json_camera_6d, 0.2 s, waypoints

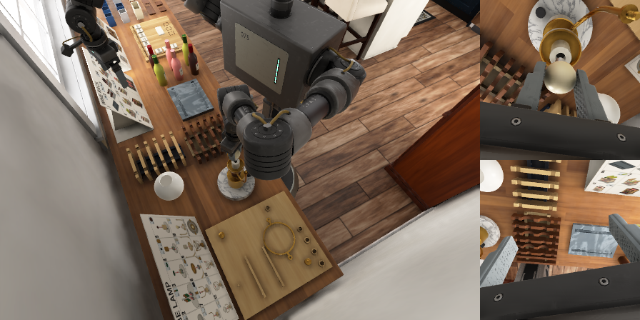R -429 -290 864, 0 49 87, -72 -60 34, 110. L -17 -24 941, 0 49 87, -54 73 -41, 34. Base. Camera 1079, 0 -49 -87
{"right": {"position": [-0.429, -0.290, 0.864], "rotation": [-0.690, 0.630, -0.356, -0.723, -0.603, 0.335], "gripper": 0.110}, "left": {"position": [-0.017, -0.024, 0.941], "rotation": [0.841, 0.473, -0.263, -0.542, 0.732, -0.413], "gripper": 0.034}, "base": [0.000, 0.000, 0.000]}

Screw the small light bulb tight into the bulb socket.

{"right": {"position": [-0.428, -0.290, 0.864], "rotation": [-0.690, 0.630, -0.356, -0.723, -0.603, 0.336], "gripper": 0.110}, "left": {"position": [-0.016, -0.022, 0.943], "rotation": [0.841, 0.473, -0.263, -0.542, 0.732, -0.413], "gripper": 0.030}, "base": [0.000, 0.000, 0.000]}
